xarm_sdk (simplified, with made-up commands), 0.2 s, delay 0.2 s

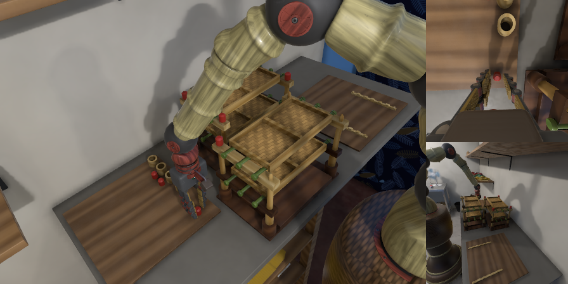R 539 227 44, 0 0 -100, 0 -100 0, 32. Base. Camera 25 516 811, 60 -44 -67, -66 -74 -10
arm.set_servo_cartesian([539.3, 227.1, 44.3, 179.9, -0.1, 0.3])
arm.set_gripper_position(206)
base.move(0.0, 0.0, 0.0)

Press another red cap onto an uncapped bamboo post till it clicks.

arm.set_servo_cartesian([539.4, 227.2, 35.7, 179.9, -0.2, 0.3])
